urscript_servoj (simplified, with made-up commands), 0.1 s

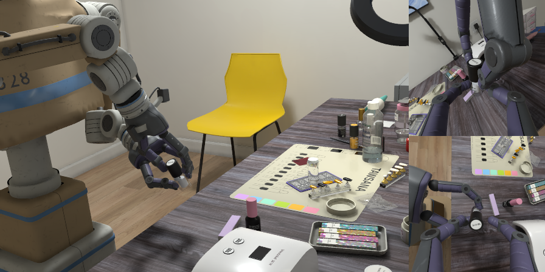R joints 90 6 -85 81 -69 -4 166, 442 23 148, 15 40 -91, 99 -8 12, 42, tips 0 -30 146, 0 29 147. L joints -4 -5 -45 114 37 -35 43, 442 40 114, 90 -26 -34, -39 -82 -42, 17, tips 0 17 145, 0 -17 146. Torso joints 457. Camera 1012 -661 496, -55 77 -31, 83 55 -9
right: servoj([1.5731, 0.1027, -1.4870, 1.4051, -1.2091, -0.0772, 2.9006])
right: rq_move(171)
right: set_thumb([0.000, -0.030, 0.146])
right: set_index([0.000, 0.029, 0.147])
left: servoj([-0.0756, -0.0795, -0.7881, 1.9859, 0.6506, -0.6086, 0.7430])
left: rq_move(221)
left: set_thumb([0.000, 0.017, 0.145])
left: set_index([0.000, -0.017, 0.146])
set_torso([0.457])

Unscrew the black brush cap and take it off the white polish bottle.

right: servoj([1.5717, 0.1034, -1.4866, 1.4100, -1.2095, -0.0803, 2.9034])
right: rq_move(191)
right: set_thumb([0.000, -0.025, 0.146])
right: set_index([0.000, 0.024, 0.147])
left: servoj([-0.0757, -0.0789, -0.7878, 1.9849, 0.6496, -0.6078, 0.7443])
left: rq_move(251)
left: set_thumb([0.000, -0.012, 0.130])
left: set_index([0.000, 0.025, 0.119])
